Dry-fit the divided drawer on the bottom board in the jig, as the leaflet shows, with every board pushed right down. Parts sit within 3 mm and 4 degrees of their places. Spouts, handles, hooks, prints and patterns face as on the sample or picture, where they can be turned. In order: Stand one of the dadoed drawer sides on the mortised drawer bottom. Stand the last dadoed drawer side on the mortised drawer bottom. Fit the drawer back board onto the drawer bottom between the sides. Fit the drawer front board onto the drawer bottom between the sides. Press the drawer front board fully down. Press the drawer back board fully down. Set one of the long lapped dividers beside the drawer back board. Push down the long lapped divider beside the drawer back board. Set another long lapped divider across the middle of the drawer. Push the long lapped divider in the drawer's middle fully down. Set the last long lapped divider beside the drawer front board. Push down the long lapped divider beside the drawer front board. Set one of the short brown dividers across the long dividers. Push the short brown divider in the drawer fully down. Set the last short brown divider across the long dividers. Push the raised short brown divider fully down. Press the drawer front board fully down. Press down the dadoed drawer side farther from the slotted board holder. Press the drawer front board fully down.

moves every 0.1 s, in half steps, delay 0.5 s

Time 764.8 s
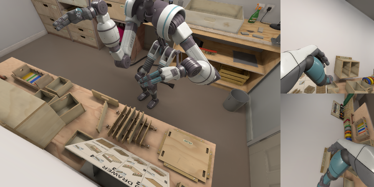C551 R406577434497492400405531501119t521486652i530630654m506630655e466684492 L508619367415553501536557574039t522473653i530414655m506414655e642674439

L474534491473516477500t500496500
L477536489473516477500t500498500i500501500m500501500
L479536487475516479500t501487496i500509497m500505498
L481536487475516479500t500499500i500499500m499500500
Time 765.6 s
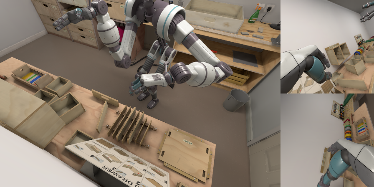C551 R406577434497492400405531501119t521486652i530630654m506630655e466684492 L495635362438578491571561536017t522461653i530425654m506423654e643651423

L497538480475518479500
L501538480475518479500
L505540478475518479500
L507536476475520479500
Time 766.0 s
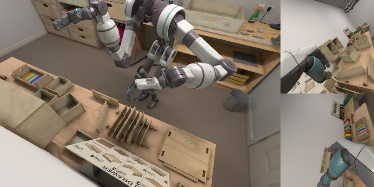C551 R406577434497492400405531501119t521486652i530630654m506630655e466684492 L493643359450584481583553515017t522461653i530423655m506423655e642641417

L509538474475520479500
L513538473475520479500
L517538473475520479500
L517538473475520479500
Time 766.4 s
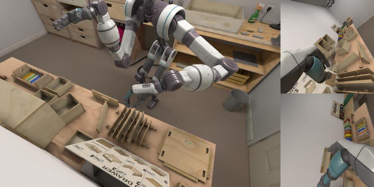C551 R406577434497492400405531501119t521486652i530630654m506630655e466684492 L493652354461587471592539493018t521461653i530423655m506423654e639636413

L519544473477518481500
L517548477481516483500
L513548485487512487500
L506542492492506494500
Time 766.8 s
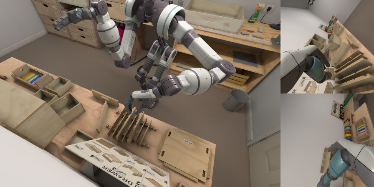C551 R406577434497492400405531501119t521486652i530630654m506630655e466684492 L496661347469586459594521473018t521461653i530423655m506423654e635638411

L502526498
L500508500500500498500
L500498500
hold
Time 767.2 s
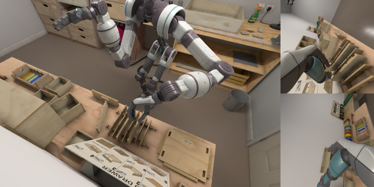C551 R406577434497492400405531501119t521486652i530630654m506630655e466684492 L500670341474582449591503459018t521461653i530423655m506423654e632640410

hold
hold
hold
L500500498
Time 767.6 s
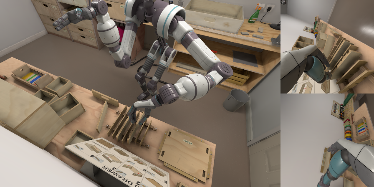C551 R406577434497492400405531501119t521486652i530630654m506630655e466684492 L501675341475582448590500457018t521461653i530423655m506423654e632642410

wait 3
L500516506
L497532514500502500500
L497538516
L497536514498502502500
L499532510
L500530504500502500500
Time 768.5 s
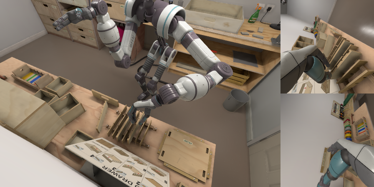C551 R406577434497492400405531501119t521486652i530630654m506630655e466684492 L501675340475582448590500457018t521461653i530423655m506423654e632642410

L500530500
L500534500
L500532500
L500526500
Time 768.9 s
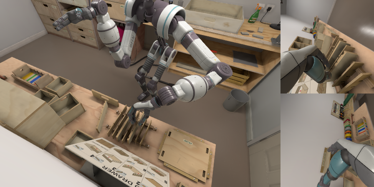C551 R406577434497492400405531501119t521486652i530630654m506630655e466684492 L500682343474582448590500456018t521461653i530423655m506423654e633644412

L500514500
hold
hold
Lt500498500i500502500m500501500
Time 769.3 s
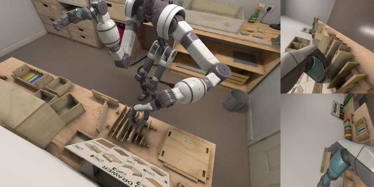C551 R406577434497492400405531501119t521486652i530630654m506630655e466684492 L500689344474582448589500455018t521461653i530423655m506423654e633647413

Lt500495500i500506500m500505500
hold
Lt500496500i500506500m500505500
Lt500501500i500501500m500505500
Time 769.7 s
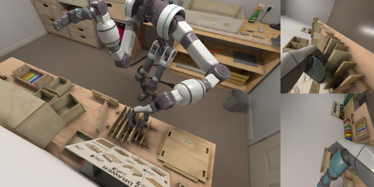C551 R406577434497492400405531501119t521486652i530630654m506630655e466684492 L500693344474582448589500455018t521461653i530423655m506423654e633648413

Lm500505500
Lt501492498i500507498m500501499
Lt502482495i500512496m501502498
Lt502475492i499515494m501504497
Lt502478492i499515494m501506497
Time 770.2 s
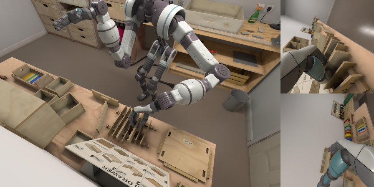C551 R406577434497492400405531501119t521486652i530630654m506630655e466684492 L500692344474582448589500455010t522458653i530428655m506428654e633648413

Lt502478492i499516494m500507497
hold
hold
L500480500
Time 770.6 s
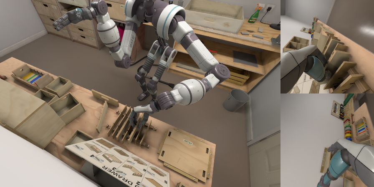C551 R406577434497492400405531501119t521486652i530630654m506630655e466684492 L500692344474582448589500455007t522457653i530430655m506429654e633648413

L500458500e504474492
L500430500
L504414498
L529418485
L553438475
L559468473e540424508
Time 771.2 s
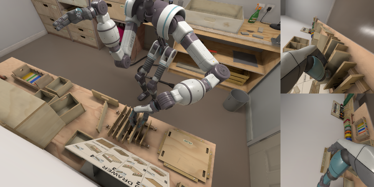C551 R406577434497492400405531501119t521486652i530630654m506630655e466684492 L500691344474582448589500455006t521456653i529430655m506429654e633648413

L551490475e536428510
L545500476
L543500478e519472511
L554500473e517530521
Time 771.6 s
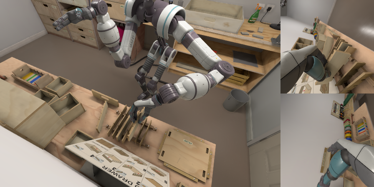C551 R405577434497492400405531501119t521486652i530630654m506630655e466684492 L502675342474581448589500455006t521456653i529430655m506429654e635639411

L576500464e516572531
L592504457500498500500
L599504453
L599500451
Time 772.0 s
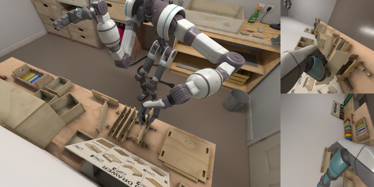C551 R406576434497492400405531501119t521486652i530630654m506630655e466684492 L514670337474581448589500455006t521456653i529430655m506429654e642624413

L597500453
L597502453
L599502451e506506508
L599500451502498500500e504498502
